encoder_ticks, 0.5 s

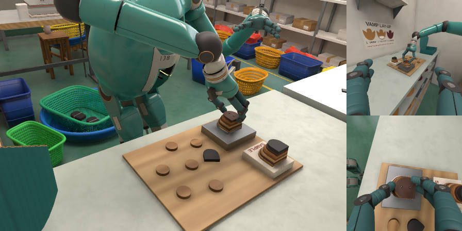R joints 107 83 -97 102 -58 48 -145, 530 -228 87, 18 47 -86, 98 -15 12, 36, tips 0 -27 145, 12 21 146, -12 31 147. L joints 33 30 17 127 -84 72 -122, 435 124 233, 33 -94 -7, -94 -33 -4, 126, tips 0 75 145, 12 -74 147, -12 -74 147. Torso joints 442. Base. Camera 781 -884 482, -48 70 -52, 81 59 5
3260,2995,948,3204,1386,2589,393,36,0,-27,145,12,21,146,-12,31,147,2426,2385,2240,3498,1093,2868,665,126,0,75,145,12,-74,147,-12,-74,147,442,0,0,2048

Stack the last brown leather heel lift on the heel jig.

3256,2991,950,3198,1387,2588,389,48,0,-34,146,12,30,146,-12,38,147,2426,2385,2240,3498,1093,2868,665,126,0,75,145,12,-74,147,-12,-74,147,442,0,0,2048
